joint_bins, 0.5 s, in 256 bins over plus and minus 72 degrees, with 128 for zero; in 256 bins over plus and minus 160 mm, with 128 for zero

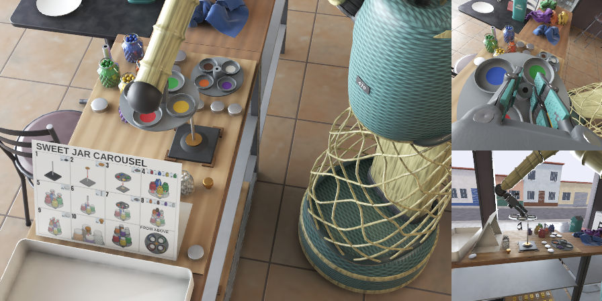R joints 135 12 24 92 -52 -96 -21, 720 -274 1084, -38 -63 -67, -85 52 -1, 25. Torso joints 628. Base. Camera 1120 879 2388, -28 -53 -80, -87 50 -3

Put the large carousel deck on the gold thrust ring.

138 128 131 150 108 142 117 28 128 128 128 128
